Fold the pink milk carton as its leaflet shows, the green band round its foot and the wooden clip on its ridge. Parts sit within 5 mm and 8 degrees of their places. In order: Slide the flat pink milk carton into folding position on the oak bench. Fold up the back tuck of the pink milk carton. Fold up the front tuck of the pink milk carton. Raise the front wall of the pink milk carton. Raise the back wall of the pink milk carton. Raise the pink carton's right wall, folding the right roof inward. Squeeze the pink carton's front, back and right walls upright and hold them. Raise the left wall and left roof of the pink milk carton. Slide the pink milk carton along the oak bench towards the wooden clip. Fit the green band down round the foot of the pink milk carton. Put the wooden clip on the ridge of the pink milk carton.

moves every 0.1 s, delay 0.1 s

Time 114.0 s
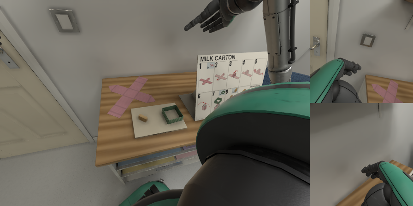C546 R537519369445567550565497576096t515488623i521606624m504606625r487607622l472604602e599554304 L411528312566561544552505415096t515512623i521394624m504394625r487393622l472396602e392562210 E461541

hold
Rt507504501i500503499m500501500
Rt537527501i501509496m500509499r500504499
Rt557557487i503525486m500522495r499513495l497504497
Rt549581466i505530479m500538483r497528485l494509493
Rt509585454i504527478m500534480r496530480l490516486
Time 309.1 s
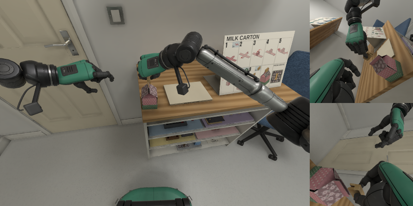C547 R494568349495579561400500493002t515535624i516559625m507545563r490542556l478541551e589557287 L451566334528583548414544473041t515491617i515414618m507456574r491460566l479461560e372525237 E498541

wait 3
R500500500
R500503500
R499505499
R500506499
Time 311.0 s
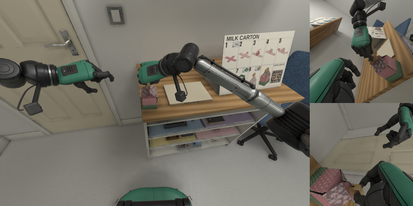C548 R494575349495579562400500493002t515535624i516559625m507545563r490542556l478541551e590560286 L451566334528583548414544473041t515491617i515414618m507456574r491460566l479461560e372525237 E498541

hold
R500502500
hold
hold
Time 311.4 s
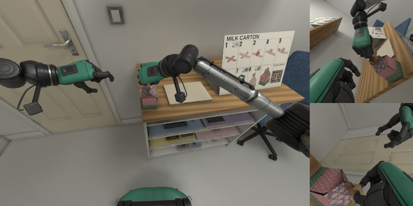C547 R494576349495579562400500493002t515535624i516559625m507545563r490542556l478541551e590560285 L451566334528583548414544473041t515491617i515414618m507456574r491460566l479461560e372525237 E498541

hold
hold
R501500500t501509497i501491497
Rt500503499i500497499
R500500500t500499500i500501500
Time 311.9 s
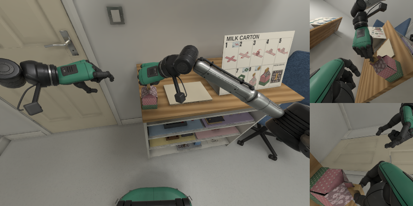C548 R494576349495579562400500493003t515534624i516559625m507545563r490542556l478541551e590560285 L451566334528583548414544473041t515491617i515414618m507456574r491460566l479461560e372525237 E498541

Rt500499500i500501500
Rt500498500i500502500
Rt500498500
Rt500495500i499505500m500500502r500499501l500499501
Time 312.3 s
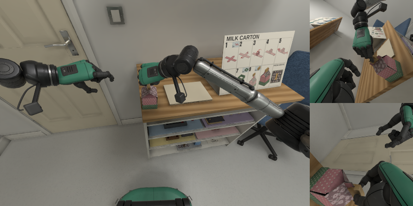C548 R494576349495579561400500493006t515532624i516561625m507545563r490542556l478541551e590560285 L451566334528583548414544473041t515491617i515414618m507456574r491460566l479461560e372525237 E498541

Rt500490500i499511500r500497503l500499504
Rt500491500m500499507r500499506l500499503
R500500499t500494500i500506500m500499504r500499505l501499506
Rm500499507l501499504
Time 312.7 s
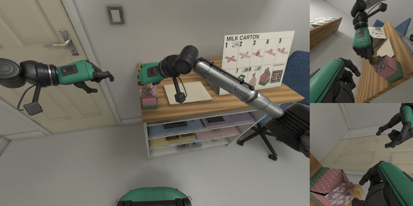C548 R494576349495579562400500493021t515522624i515572625m507544568r490540562l478540556e590560285 L451566334528583548414544473041t515491617i515414618m507456574r491460566l479461560e372525237 E498541

Rm500500505r500500502l501499504
Rt500499500m500500505r500500502
Rr500500502
Rr500500502
hold
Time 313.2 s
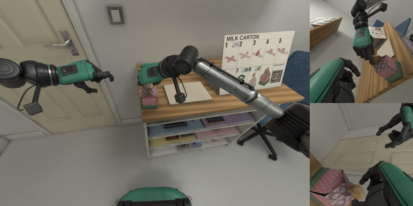C548 R494576348495579562400500493022t515521624i515572625m507543574r490540566l479539560e590560285 L451566334528583548414544473041t515491617i515414618m507456574r491460566l479461560e372525237 E498541

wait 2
R500499500
R500494499
R501487497
R501478493
R503472491t500497500i500503500
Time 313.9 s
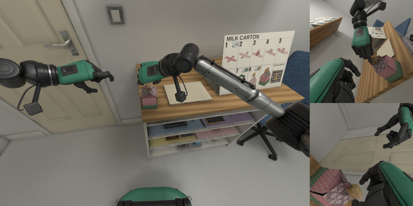C548 R494573348495579562400500493022t515521624i515572625m507543574r490540566l479539560e590558286 L451566334528583548414544473041t515491617i515414618m507456574r491460566l479461560e372525237 E498541

R510472490t500492500i500508500
R520477491t500487500i500513500
R533485491t500487500i500512500
R544491491
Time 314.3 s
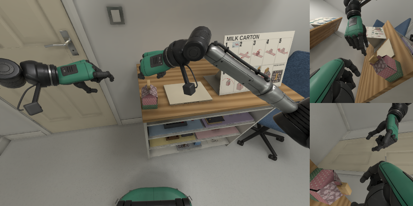C548 R500562344495578562400500492037t515511624i515583626m507544574r490540566l479539560e597554283 L451566334528583548415544473041t515491617i515414618m507456574r491460566l479461560e372525237 E498541

R551493491
R550494491
R540496493e528488472
R526497495e519489480
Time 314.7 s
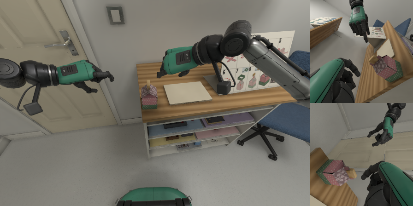C547 R520560340495578562400500493046t515505624i515588626m507544574r490540566l479539560e611551271 L451566334528583548414544473041t515491617i515414618m507456574r491460566l479461560e371525237 E498541

R513499498
hold
R501500500
hold
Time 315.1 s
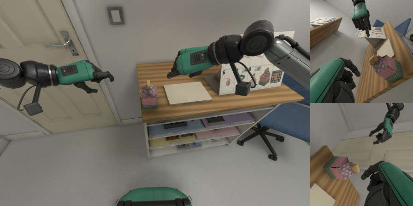C547 R525559339495579562400500492046t515505624i515588626m507544574r490540566l479539560e613549268 L451566334528583548414544473041t515491617i515414618m507456574r491460566l479461560e372525237 E498541

hold
hold
hold
hold
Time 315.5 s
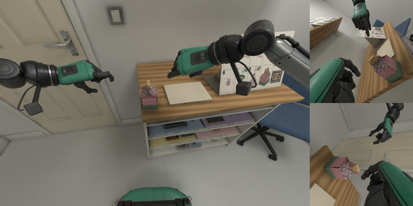C547 R525559339495579562400500493046t515505624i515588626m507544574r490540566l479539560e613549268 L451566334528583548414544473041t515491617i515414618m507456574r491460566l479461560e372525237 E498541

hold
hold
hold
hold
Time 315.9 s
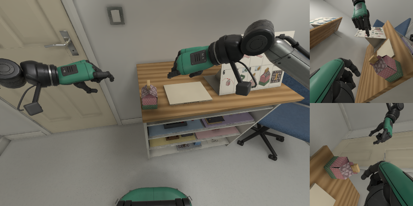C547 R525559339495579562400500493046t515505624i515588626m507544574r490540566l479539560e613549268 L451566334528583548414544473041t515491617i515414618m507456574r491460566l479461560e372525237 E498541

done
